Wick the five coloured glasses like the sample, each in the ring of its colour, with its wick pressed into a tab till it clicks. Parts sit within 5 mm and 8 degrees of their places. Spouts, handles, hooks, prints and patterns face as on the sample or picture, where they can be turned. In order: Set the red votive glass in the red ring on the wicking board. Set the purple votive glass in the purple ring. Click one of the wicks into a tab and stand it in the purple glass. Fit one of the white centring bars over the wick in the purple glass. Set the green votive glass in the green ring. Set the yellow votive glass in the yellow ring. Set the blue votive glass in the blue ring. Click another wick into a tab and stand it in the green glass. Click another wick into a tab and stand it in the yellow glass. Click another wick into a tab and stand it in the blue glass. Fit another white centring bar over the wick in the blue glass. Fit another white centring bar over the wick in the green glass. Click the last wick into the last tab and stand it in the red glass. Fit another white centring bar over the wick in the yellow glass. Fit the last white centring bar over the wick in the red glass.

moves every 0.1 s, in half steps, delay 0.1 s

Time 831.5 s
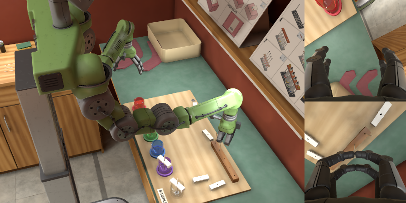C540 R574794527500600501548499588000t518492630i518506630m482506630r482494629e502732497 L459783654500600500403500523126t518574647i518426646m482426647r482574647e425740587

R443466541
R423482557
R411490569
R409496576499498502500
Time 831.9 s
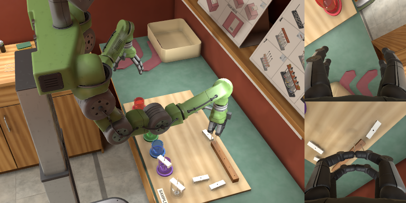C540 R562788536500600501548499588000t518492630i518506630m482506630r482494629e495733500 L459783654500600500403500523126t518574647i518426646m482426647r482574647e425740587

R413498581
R423498588
R434498596500500500500t500505497i500491495m500491495r500509495
R443498601t500506496i500489494m500490494r500510494
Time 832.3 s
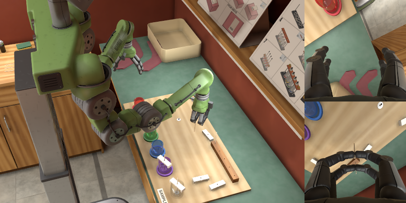C540 R544787557500600500547500588000t518492630i518506630m482506630r482494630e485736508 L459783654500600500403500523126t518574647i518426646m482426647r482574647e425740587

R453500605t500503498i500494497m500494497r500506497
R458500608t500504498i500492496m500492496r500507496
R463504604t500505497i500491495m500491495r500509495
R471512583t500507496i500489494m500490494r500510494
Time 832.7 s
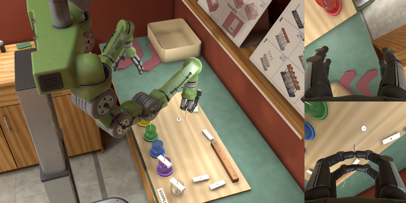C540 R536788576500600499547501588000t518492630i518506630m482506630r482494630e485733518 L459783654500600500403500523126t518574647i518426646m482426647r482574647e425740587

R480520555i500488493m500488493r500512493
R491518526t500508495i500487492m500487492r500513492
R497508505
Ri500488493m500488493r500511493
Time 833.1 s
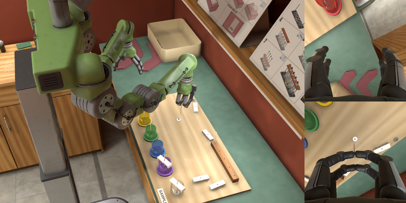C540 R533791587500600499547501588000t518492630i518506630m482506630r482494630e485730526 L459783654500600500403500523126t518574647i518426646m482426647r482574647e425740587

R499500496t501505497i500493496m500492496r500507496
Rt501504498i500494497m500494497r500506497
hold
Rt500504498
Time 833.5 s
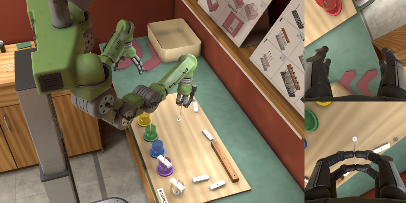C540 R533791587500600500547500588000t519492630i518506630m482506630r482494630e485730526 L459783654500600500403500523126t518574647i518426646m482426647r482574647e425740587

R499498496
hold
hold
R498498494
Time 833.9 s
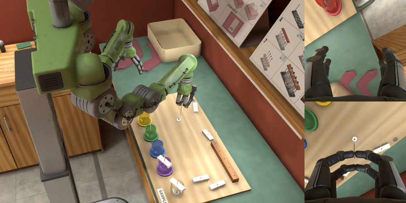C540 R533791587500600500547500588000t519492630i518506630m482506630r482494630e485730526 L459783654500600500403500523126t518574647i518426646m482426647r482574647e425740587

R500498494
hold
hold
hold
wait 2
